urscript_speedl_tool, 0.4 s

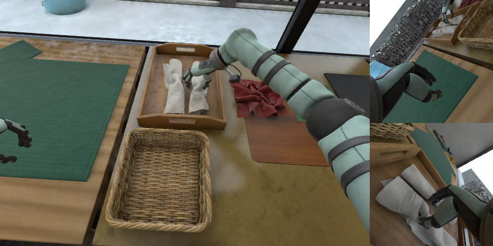R 60 442 483, -2 99 14, -100 -4 8, 42, tips 13 12 104, 18 66 105, 3 67 105. L -335 354 175, 0 100 0, -23 0 -97, 22, tips 13 -22 104, 18 -57 105, 4 -56 105. Base. Head -9 39. Camera 491, 3 81 59, 100 -4 0

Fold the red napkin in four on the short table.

speedl(in_tool([0.003, 0.001, -0.068, 0.06, 0.00, -0.01]), a=5) # right
rq_move(121) # right
set_thumb([0.000, 0.000, 0.000]) # right
set_index([0.000, 0.000, 0.000]) # right
set_middle([0.000, 0.000, 0.000]) # right
speedl(in_tool([0.000, 0.000, 0.000, 0.00, 0.00, 0.00]), a=5) # left
rq_move(184) # left
set_thumb([0.000, 0.000, 0.000]) # left
set_index([0.000, 0.000, 0.000]) # left
set_middle([0.000, 0.000, 0.000]) # left
set_base([0.000, 0.000, 0.000])
set_head([0.00, 0.00])
